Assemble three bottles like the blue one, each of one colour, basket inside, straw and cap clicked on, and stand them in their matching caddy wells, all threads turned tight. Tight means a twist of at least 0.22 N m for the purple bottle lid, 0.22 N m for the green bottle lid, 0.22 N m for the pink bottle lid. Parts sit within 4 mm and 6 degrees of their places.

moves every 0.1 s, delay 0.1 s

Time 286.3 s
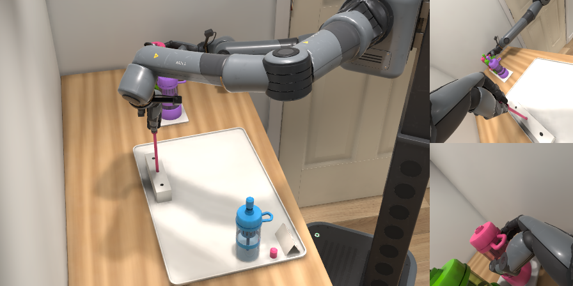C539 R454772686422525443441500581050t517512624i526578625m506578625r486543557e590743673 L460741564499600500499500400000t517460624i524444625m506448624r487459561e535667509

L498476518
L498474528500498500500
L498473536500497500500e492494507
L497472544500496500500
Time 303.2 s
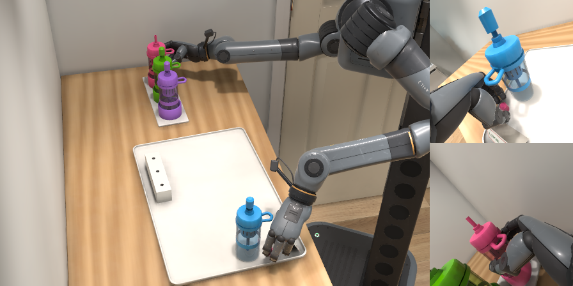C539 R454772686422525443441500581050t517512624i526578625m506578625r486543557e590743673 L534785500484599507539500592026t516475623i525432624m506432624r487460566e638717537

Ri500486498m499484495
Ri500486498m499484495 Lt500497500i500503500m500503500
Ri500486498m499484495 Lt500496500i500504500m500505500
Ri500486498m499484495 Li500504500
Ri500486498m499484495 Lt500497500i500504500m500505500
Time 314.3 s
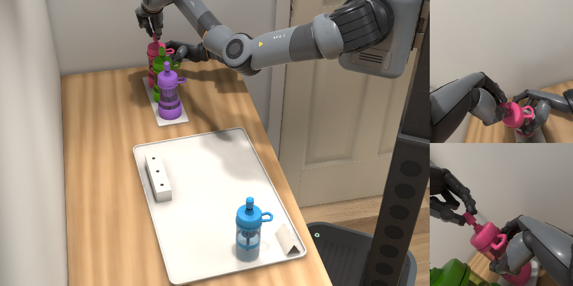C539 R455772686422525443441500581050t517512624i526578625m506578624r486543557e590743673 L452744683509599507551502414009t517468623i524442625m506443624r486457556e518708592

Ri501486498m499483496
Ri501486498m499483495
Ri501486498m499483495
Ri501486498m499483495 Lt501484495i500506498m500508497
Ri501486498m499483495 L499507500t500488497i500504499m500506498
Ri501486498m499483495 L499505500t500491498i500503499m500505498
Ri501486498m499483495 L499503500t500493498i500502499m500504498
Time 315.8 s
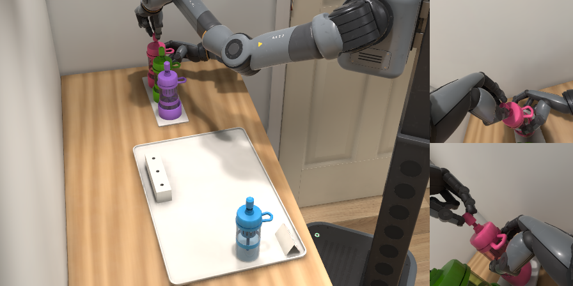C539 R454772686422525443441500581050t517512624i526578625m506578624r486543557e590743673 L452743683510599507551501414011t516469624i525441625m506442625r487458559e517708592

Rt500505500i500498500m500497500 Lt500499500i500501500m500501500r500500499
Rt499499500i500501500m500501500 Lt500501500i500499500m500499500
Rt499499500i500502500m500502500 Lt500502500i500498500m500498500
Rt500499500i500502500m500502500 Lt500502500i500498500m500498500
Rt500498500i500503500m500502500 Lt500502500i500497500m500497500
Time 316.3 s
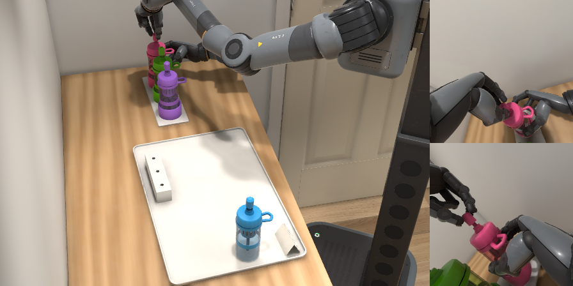C539 R454772686422525443441500581054t517509624i527580625m506580625r486543557e590743673 L452743683509599507551502414014t516471624i525440625m506440625r487458558e517708592

Rt500495500i501506500m500506500r500499502 Lt500506500i501492500m500492500r500500502
Ri501507500m500507500r500498506 Lt500505500r500501505
Rt500498500r500497507 Lr500501505
Ri500502500r500498506 Lt500499500i500499500r500501505
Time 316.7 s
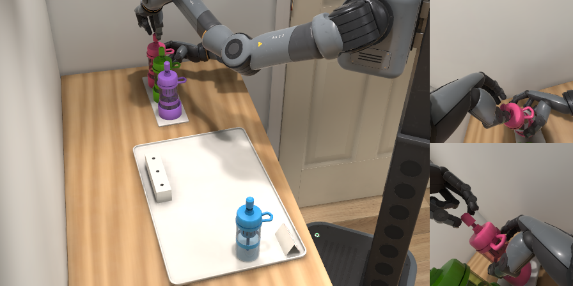C539 R454772686422525443441500581065t517505624i527587625m506586625r487541560e590743673 L452743683509599507551501414027t516476624i525432625m506433625r487459561e517707592

R502499502t500497500i500504500m500504500r500500504 L500497500r500500504
R509498508t500495500i501505500m500506500r500500503 L500490500r500500503
R516497512 L501482499r500500502
R521496514 L502477498
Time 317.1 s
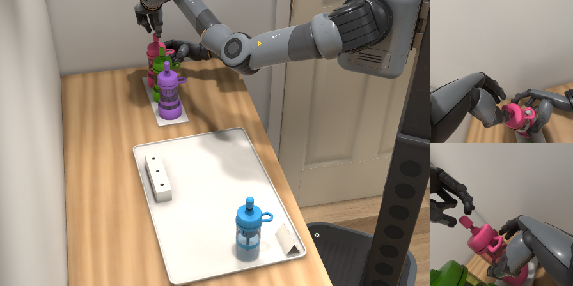C539 R457771688422525443441500581073t517502624i528591625m506591625r487540566e592744674 L451740683509599507551502414026t516474624i525432625m506432625r487459566e517707592

R525495513500499500500e527507517 L503476496t500503500i500497500m500497500
R532494512e534508517 L505475491t500509500i501491500m500492499
R537493510e540508513 L509476485t500512500i501488500m500489500
R541492508e543506510 L514478476m500491500
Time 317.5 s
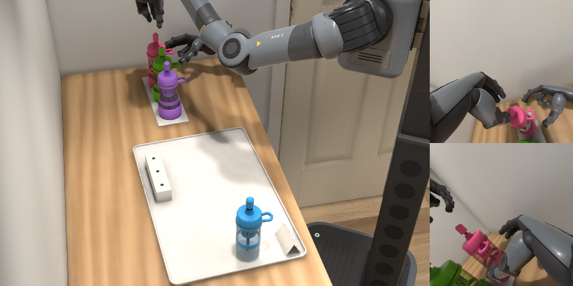C539 R469769694422526443441500580076t517500624i528592625m506593625r487540566e604747680 L453729680509599507551502414036t516479624i526427625m506427625r487460566e515706589

R540493507 L516479471m500495500
R533494505 L518480469
R523496503 L518480469
R511498501 L517481470
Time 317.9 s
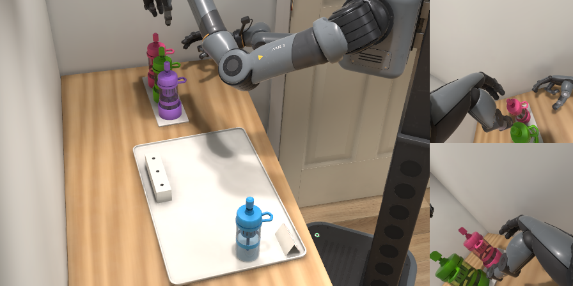C539 R485766696422526443440500580076t517500624i528592625m506593625r487540566e620749683 L461720668509599508551502414050t516486624i527420625m506420625r487460566e515710579

L515482472
L512486477
L509491484
R500500501 L505495493
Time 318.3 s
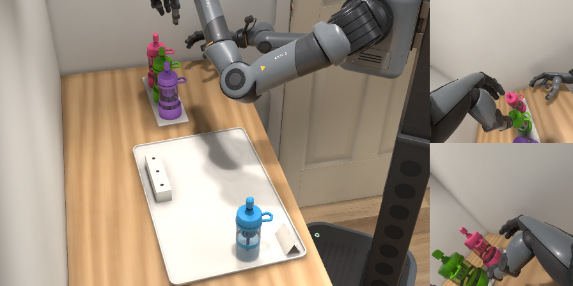C539 R486766696423526442440500580076t517500624i528592625m506593625r487540566e623749683 L467714657509599507551502414050t516486624i527420625m506420625r487460566e516713569

L502498499
L500500501
hold
hold
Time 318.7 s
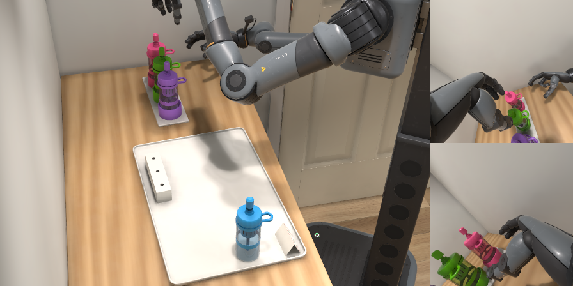C539 R486766696423526442440500580076t517500624i528592625m506593625r487540566e623749683 L468713656509599507551501414050t516486624i527420625m506420625r487460566e516714568

hold
hold
hold
hold
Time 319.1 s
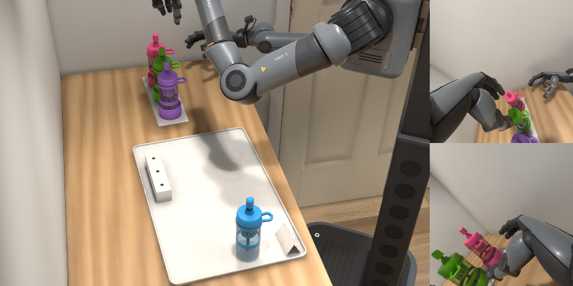C539 R486766696423526442440500580076t517500624i528592625m506593625r487540566e623749683 L468713656509599507551501414050t516486624i527420625m506420625r487460566e516714568

hold
hold
hold
hold
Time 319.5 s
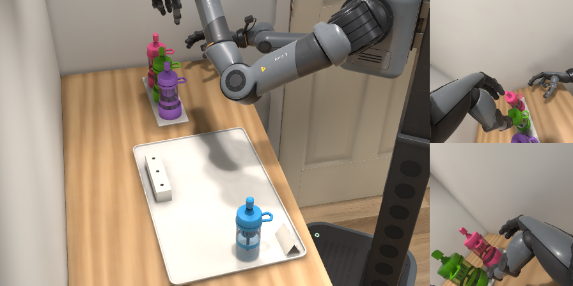C539 R486766696423526442440500580076t517500624i528592625m506593625r487540566e623749683 L468713656509599507551501414050t516486624i527420625m506420625r487460566e516714568

hold
hold
hold
hold
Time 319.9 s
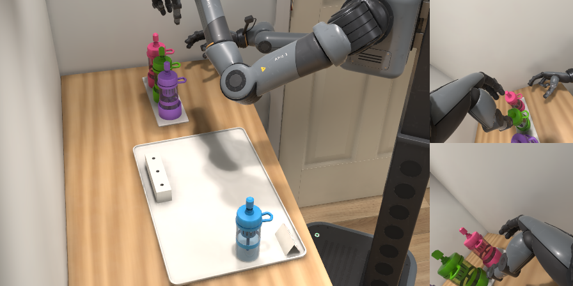C539 R486766696423526442440500580076t517500624i528592625m506593625r487540566e623749683 L468713656509599507551501414050t516486624i527420625m506420625r487460566e516714568

done
